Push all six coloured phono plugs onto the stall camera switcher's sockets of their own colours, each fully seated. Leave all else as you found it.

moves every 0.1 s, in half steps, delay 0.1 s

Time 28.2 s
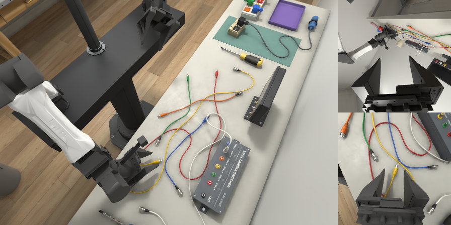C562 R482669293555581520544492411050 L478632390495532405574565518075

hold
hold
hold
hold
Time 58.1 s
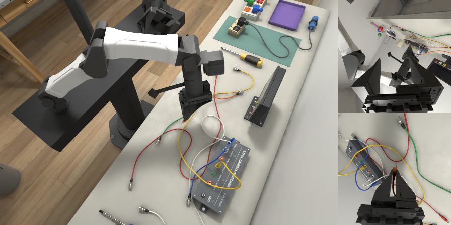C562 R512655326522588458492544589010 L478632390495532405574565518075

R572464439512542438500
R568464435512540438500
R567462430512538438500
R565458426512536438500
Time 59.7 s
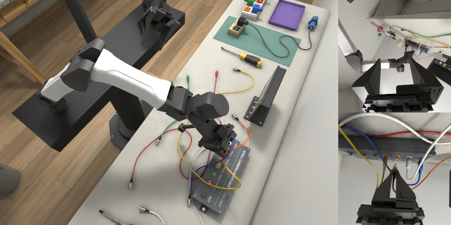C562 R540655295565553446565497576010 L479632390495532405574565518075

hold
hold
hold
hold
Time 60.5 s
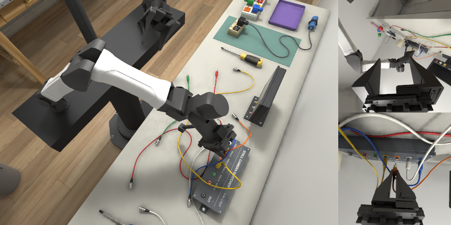C562 R540655295565553446565497576010 L478632390495532405574565518075

R503502500503500503500
R504502502504500507500
R504502504505500512500
R501504501505500512500
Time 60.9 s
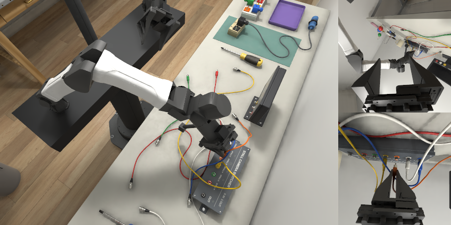C562 R540655295564556447565498576010 L478632390495532405574565518075

R499504501506500510500
R500502503504500507500
hold
hold
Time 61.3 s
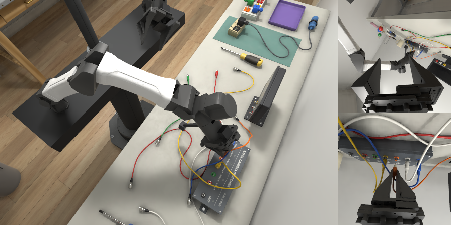C562 R540656295560561448565500576010 L478632390495532405574565518075

hold
hold
hold
hold
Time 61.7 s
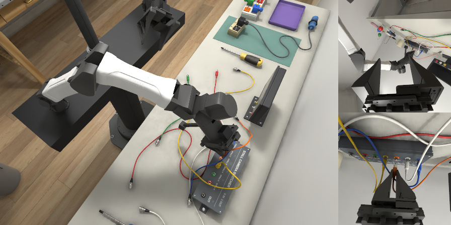C562 R540656295560561448565500576010 L478632390495532405574565518075

hold
hold
hold
hold
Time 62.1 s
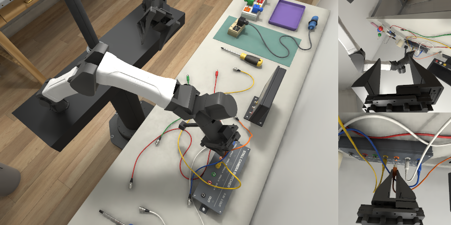C562 R540656295560561448565500576010 L478632390495532405574565518075

hold
hold
hold
hold
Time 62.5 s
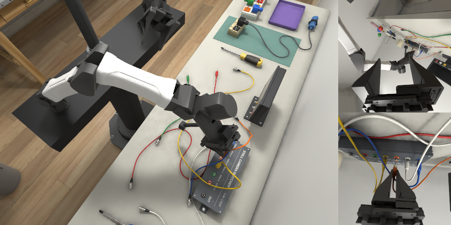C562 R540656295560561448565500576010 L478632390495532405574565518075

hold
hold
hold
hold
hold
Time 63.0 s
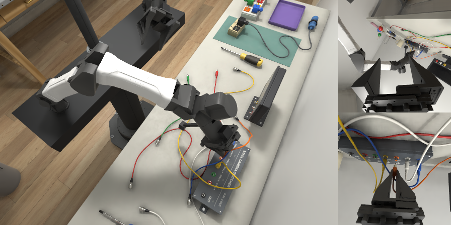C562 R540656295560561448565500576010 L478632390495532405574565518075

hold
hold
hold
hold
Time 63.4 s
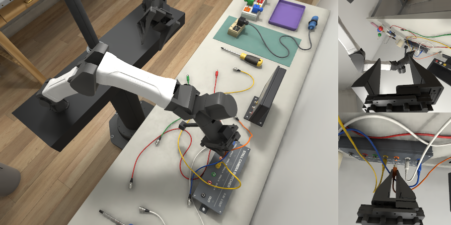C562 R540656295560561448565500576010 L478632390495532405574565518075

R499508501503502500500
R499512501
R500512503
R500514503501500501500
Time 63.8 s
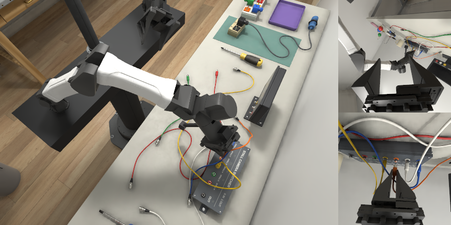C562 R540657295560562449566499575010 L478632390495532405574565518075

R496522501501500504500
R491528502504500507500
R490528506
hold
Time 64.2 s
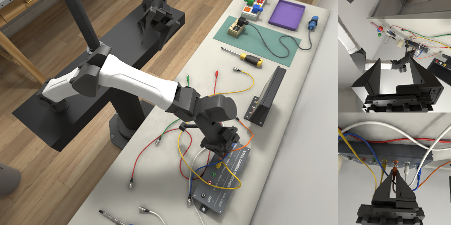C562 R540659295559562449566499575010 L478632390495532405574565518075

hold
hold
hold
hold
hold
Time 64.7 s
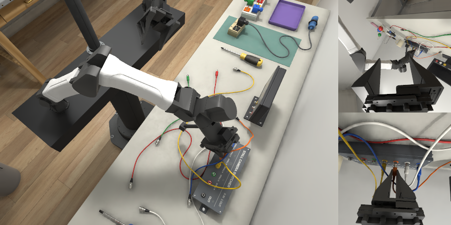C562 R540659295559562449566499575010 L478632390495532405574565518075

hold
hold
hold
hold
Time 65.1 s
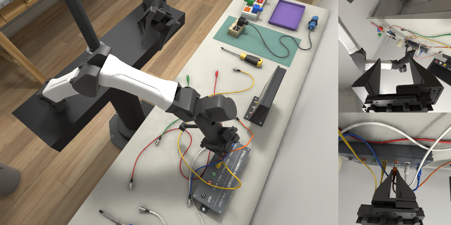C562 R540659295559562449566499575010 L478632390495532405574565518075

hold
hold
hold
hold
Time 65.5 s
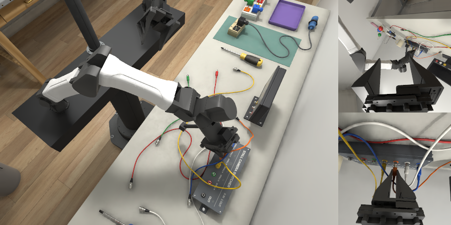C562 R540659295559562449566499575010 L478632390495532405574565518075

hold
hold
hold
hold
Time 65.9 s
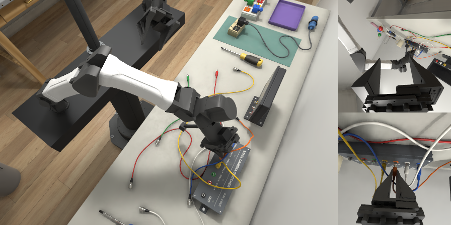C562 R540659295559562449566499575010 L478632390495532405574565518075

hold
hold
hold
hold
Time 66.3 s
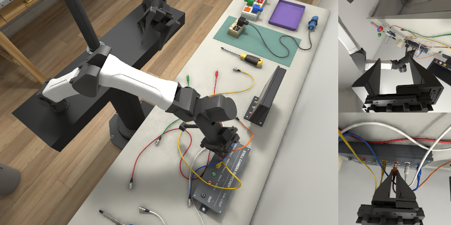C562 R540659295559562449566499575010 L478632390495532405574565518075

hold
hold
hold
hold
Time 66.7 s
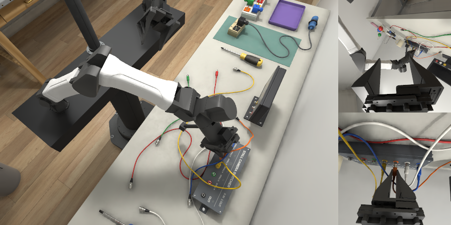C562 R540659295559562449566499575010 L478632390495532405574565518075

hold
hold
hold
R471542512509498519500
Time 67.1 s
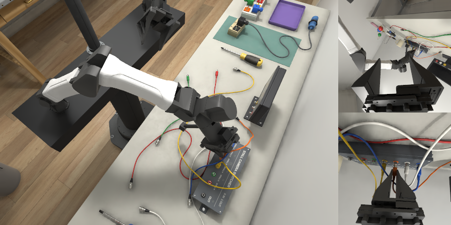C562 R540659295559562449566499575010 L478632390495532405574565518075

R452566521512496529500
R438580533515494538500
R424592538516492545500
R413604540516492548500
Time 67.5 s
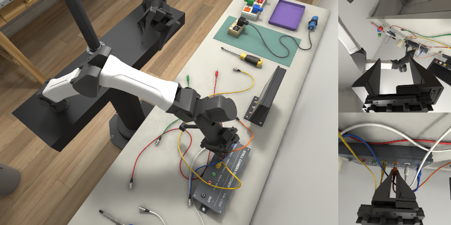C562 R540661296559564450565500576010 L479632390495532405574565518075

R400614544518492554500
R390620541523492560500
R381620541527494564500
R378618544528494568500
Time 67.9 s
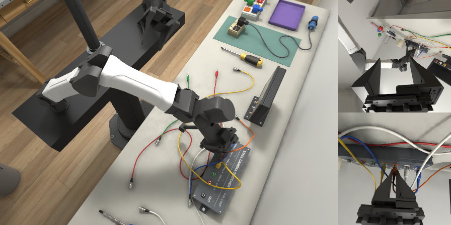C562 R539663296559563450565500576010 L478632390495532405574565518075

R378618549530494570500
R378618555528492568500
R377620558526490565500
R375620555
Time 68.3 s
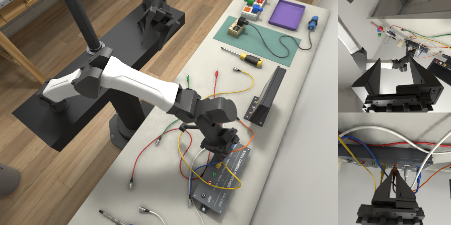C562 R539664297557565451565500576010 L478632390495532405574565518075

hold
hold
R400598544521492557500
R424576532517494544500
R446556524512496532500
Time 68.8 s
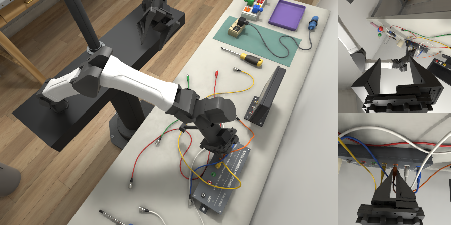C562 R539664297558564450565500576010 L478632390495532405574565518075

R465538515507496520500
R485514508502498509500
R499496501500500500500
R503492495500500497500
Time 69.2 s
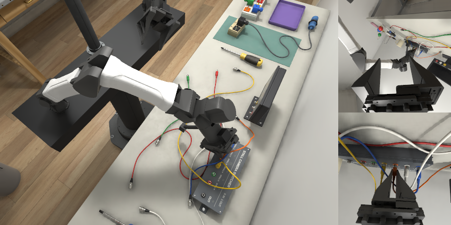C562 R540661296559562449566499575010 L478632390495532405574565518075

R505492493500500497513
R503496497
R497500503501500501500
R486494518501498501500
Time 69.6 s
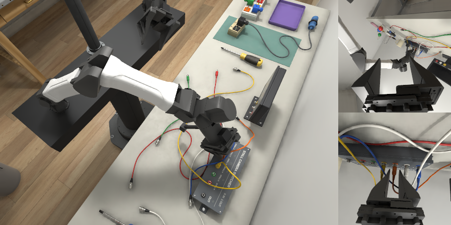C562 R540660295560561448566499575023 L478632390495532405574565518075

R478476530
R467450538
R462428547503500500517
R461422564513500499500
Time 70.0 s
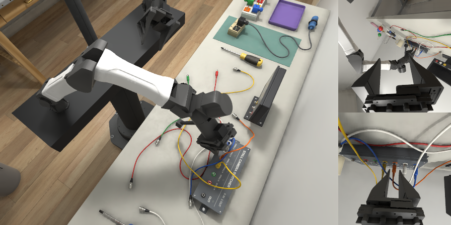C562 R537656300560562449566499576023 L479632390495532405574565518075

R466432586526498499500
R481468611544498501500
R492504627561500505500
R496522634567504510500
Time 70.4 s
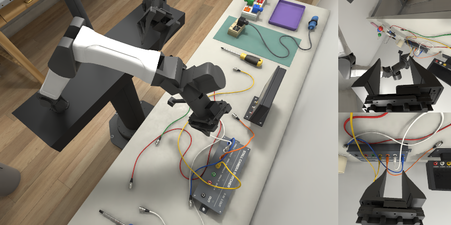C562 R531645315560569460565487575040 L478632390495532405574565518075

R493524634569508514500
R485526631567512518500
R475528629565516522500
R470528623562518528500
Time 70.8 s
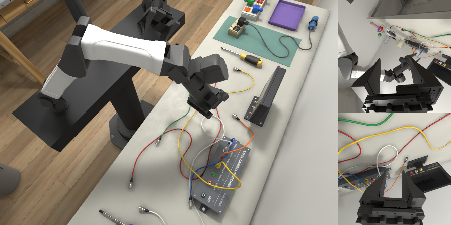C562 R530649340553584492570462561040 L478632390495532405574565518075

R469528619560518532500
R469524610559520536500
R467520604556522539500
R466518597553524541500
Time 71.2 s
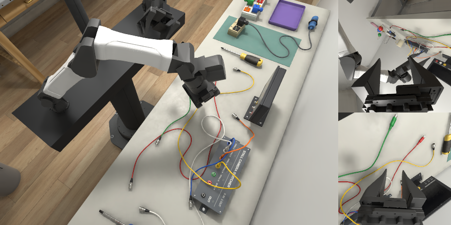C562 R524654362537590522584457535040 L478632390495532405574565518075

R465516590548524545500
R468518582543524545500
R472522571537520542500
R480536553527514530500
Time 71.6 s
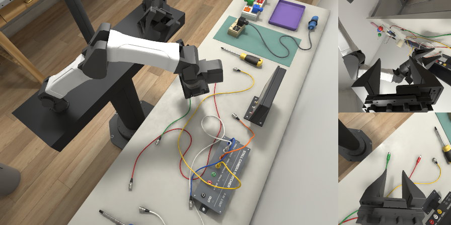C562 R518657380517587547597476509040 L478632390495532405574565518075

R486550536514508519500
R492548521506504510500
R495536512
R498520507
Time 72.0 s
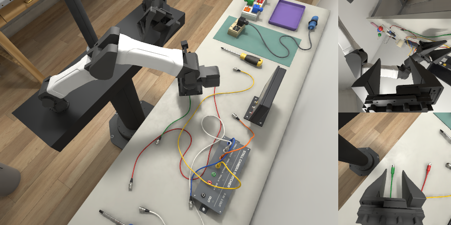C562 R515665387508582556599490501040 L478632390495532405574565518075

hold
hold
hold
hold
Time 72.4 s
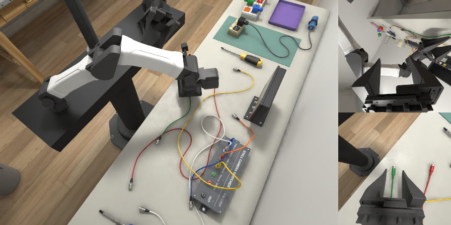C562 R515667388508582556600490500040 L478632390495532405574565518075

hold
hold
hold
hold
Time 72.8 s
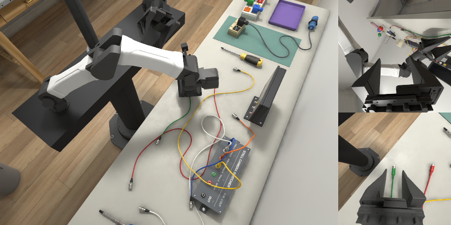C562 R515667388508582556600490500040 L478632390495532405574565518075

hold
hold
hold
hold
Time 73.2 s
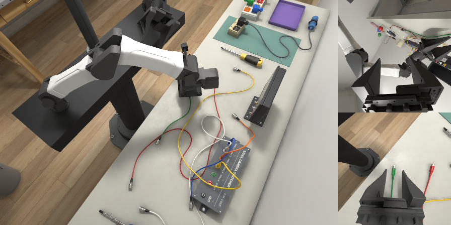C562 R515667388508582556600490500040 L478632390495532405574565518075

hold
hold
hold
hold
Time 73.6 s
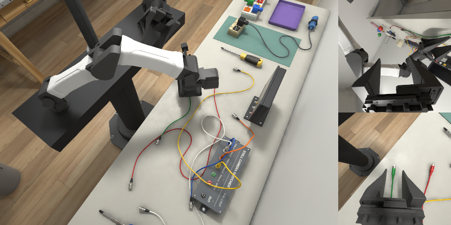C562 R515667388508582556600490500040 L478632390495532405574565518075

hold
hold
hold
hold
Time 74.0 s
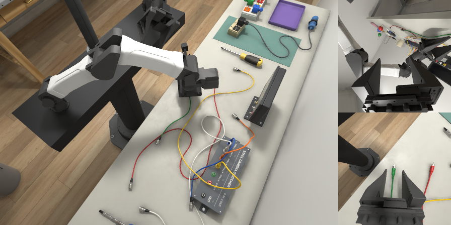C562 R515667388508582556600490500040 L478632390495532405574565518075

hold
hold
hold
hold
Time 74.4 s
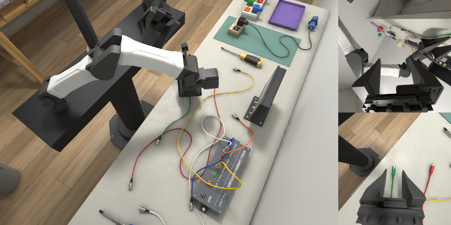C562 R515667388508582556600490500040 L478632390495532405574565518075

hold
hold
hold
hold
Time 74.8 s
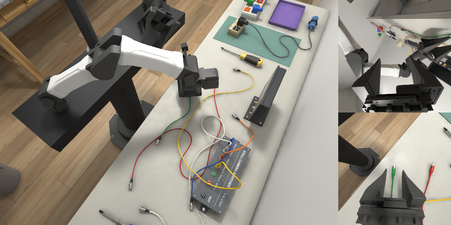C562 R515667388508582556600490500040 L478632390495532405574565518075

hold
hold
hold
hold
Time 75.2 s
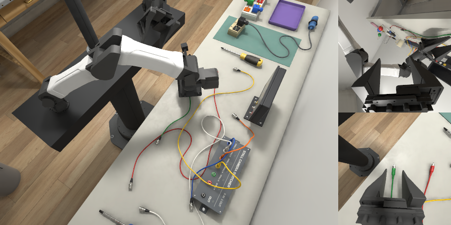C562 R515667388508582556600490500040 L478632390495532405574565518075

hold
hold
hold
hold
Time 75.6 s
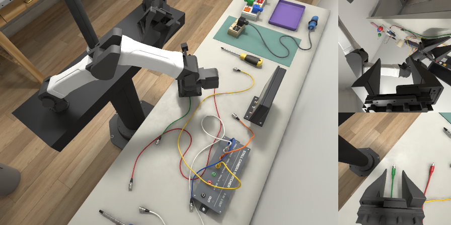C562 R515667388508582556600490500040 L478632390495532405574565518075

hold
R500504500500502500481
R500514500
R501524501
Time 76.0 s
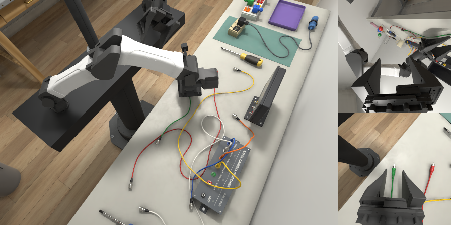C562 R515667388508582556600490500032 L478632390495532405574565518075

R501528501
R500530500
R500526500
R500522500
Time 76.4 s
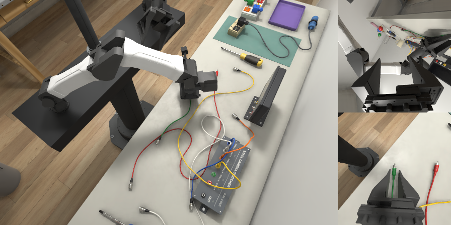C562 R515672388508582556600490500021 L478632390495532405574565518075

R500514497
R500508500
hold
R500506497500500500479
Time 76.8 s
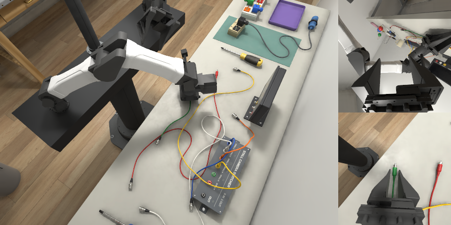C562 R515675388508582557600490500021 L478632390495532405574565518075

hold
hold
hold
hold
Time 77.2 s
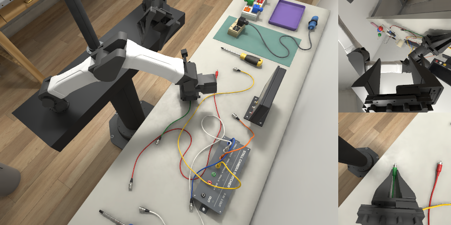C562 R515674388509582557599490500010 L478632390495532405574565518075

hold
hold
hold
hold
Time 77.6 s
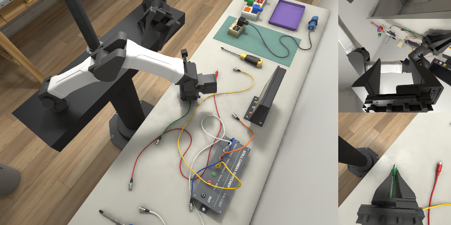C562 R515675388509582557599490500010 L478632390495532405574565518075

hold
hold
hold
hold
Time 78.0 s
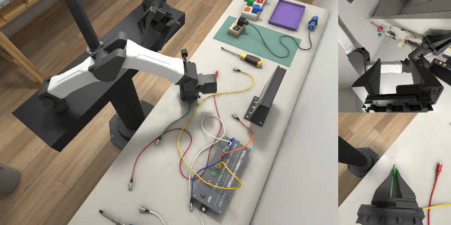C562 R515675388509582557599490500010 L478632390495532405574565518075

hold
hold
hold
R499486501
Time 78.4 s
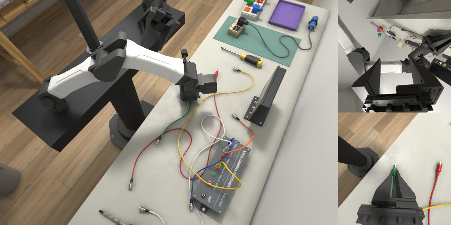C562 R515675388509582557599490500010 L478632390495532405574565518075

R500464497499498499500
R508434479492496491500
R518418460486494478500
R533430431474488464500
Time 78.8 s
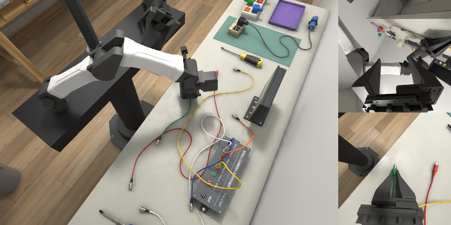C562 R515669387509583556599488501010 L478632390495532405574565518075

R544452408463484452500
R549466390455482449500
R550468378451482450500
R546468368446482454500
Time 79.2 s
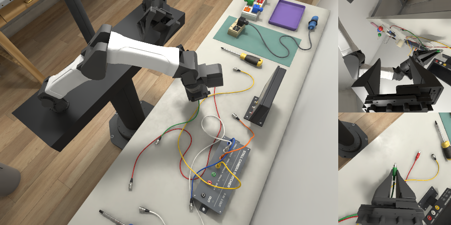C562 R523658371528588539592463515010 L478632390495532405574565518075

R542470361442484458500
R537472355437486462500
R532474352435490466500
R526476351437492471500
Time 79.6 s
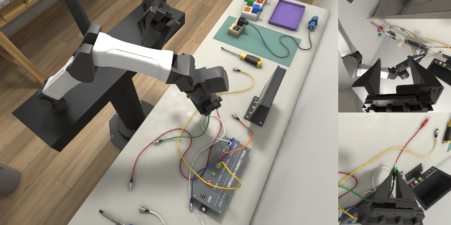C562 R531653346550586510577450541010 L479632390495532405574565518075

R520480354436496476500
R513480349436498482500
R504478347436502488500
R492474349435504490500
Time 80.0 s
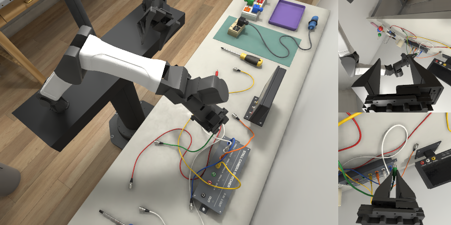C562 R534650317563575478568461562010 L478632390495532405574565518075

R482474356438508493500
R479488374448510498500
R484508394457510500500
R493528429473506500500
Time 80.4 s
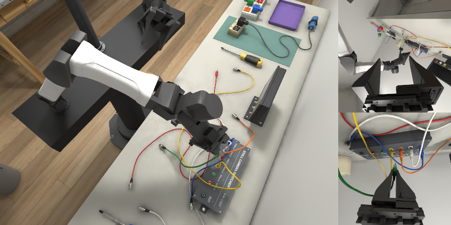C562 R532646291564558449569485571010 L479632390495532405574565518075

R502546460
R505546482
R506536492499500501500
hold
